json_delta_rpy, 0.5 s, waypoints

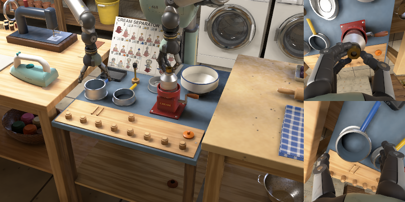R 457 -263 96, -1 0 -100, -58 82 1, 126, tips 0 -76 145, 23 74 146, 0 74 147, -23 74 146. L 439 135 232, 0 0 -100, 26 97 0, 29, tips 0 23 145, 23 -15 146, 0 -24 147, -23 -13 145. Base. Camera 1735 573 1010, -76 -31 -58, -37 93 -1

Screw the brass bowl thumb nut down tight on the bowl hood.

{"right": {"position": {"x": -0.1, "y": -0.2, "z": 0.2}, "rotation": {"roll": 0.1, "pitch": 0.0, "yaw": 0.0}, "thumb": {"thumb_x": 0.0, "thumb_y": 0.2, "thumb_z": 0.1}, "index": {"index_x": 0.0, "index_y": -0.8, "index_z": 0.3}, "middle": {"middle_x": 0.0, "middle_y": -0.3, "middle_z": 0.0}, "ring": {"ring_x": 0.0, "ring_y": -0.1, "ring_z": 0.1}}, "left": {"position": {"x": -0.7, "y": -1.1, "z": 0.3}, "rotation": {"roll": 0.1, "pitch": -0.4, "yaw": -59.4}, "grip": 0.11, "thumb": {"thumb_x": 0.0, "thumb_y": -8.0, "thumb_z": -2.0}, "index": {"index_x": 0.0, "index_y": 0.4, "index_z": -0.1}, "middle": {"middle_x": 0.0, "middle_y": 7.4, "middle_z": -1.8}, "ring": {"ring_x": 0.0, "ring_y": -0.1, "ring_z": -0.1}}, "base": {"forward": 0.1, "left": 0.0, "turn_left": 0.0}}
